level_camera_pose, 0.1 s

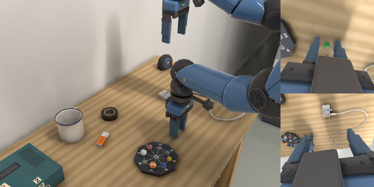R 120 354 904, 0 100 0, 60 0 80, 94. L 130 611 701, 0 100 0, 60 0 80, 38. Camera 1447, 0 55 83, 100 -1 0
R530588476500600500560500580094 L533653425500600500560500580038

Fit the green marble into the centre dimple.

L533653425500600500560500580000
